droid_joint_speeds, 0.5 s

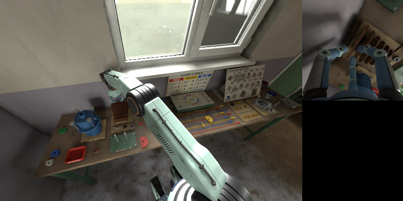R joints -15 52 44 -10 62 -149, 685 167 850, 21 -4 -98, -95 21 -22, 29, tips 0 -23 147, 19 12 146, -19 12 146. Torso joints 176. Base. Head -26 46. Camera 51 175 1427, 63 -30 -72, -44 -90 0

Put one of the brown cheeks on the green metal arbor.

[0.00, 0.06, 0.04, 0.00, -0.10, -0.01, 0.79, 0.000, 0.000, 0.000, 0.000, 0.000, 0.000, 0.000, 0.000, 0.000, 0.000, 0.000, 0.000, 0.000, 0.00, 0.00]
